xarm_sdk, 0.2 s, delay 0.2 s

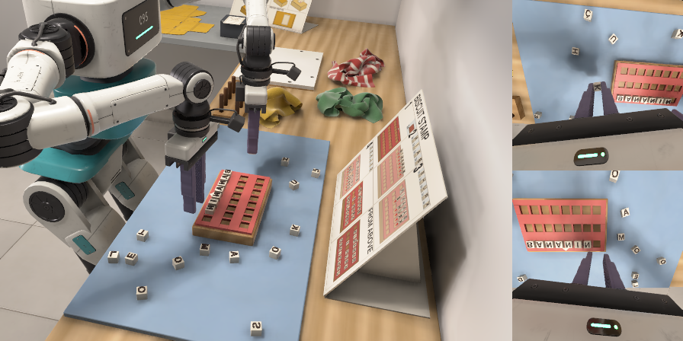R 362 -307 84, 0 0 -100, -16 -99 0, 27. L 434 -67 94, 0 0 -100, 21 -98 0, 17. Base. Camera 602 -1035 664, -13 83 -55, 98 19 5
right.set_servo_cartesian([361.6, -306.7, 84.2, 179.9, 0.0, -9.0])
right.set_gripper_position(179)
left.set_servo_cartesian([434.0, -67.1, 93.8, 179.9, 0.0, 12.1])
left.set_gripper_position(113)
base.move(0.0, 0.0, 0.0)

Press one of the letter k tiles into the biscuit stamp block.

right.set_servo_cartesian([349.1, -316.5, 84.4, 179.8, -0.1, 27.9])
left.set_servo_cartesian([432.0, -103.7, 93.7, 180.0, 0.0, 52.4])
left.set_gripper_position(1)
base.move(0.1, 0.0, 0.0)
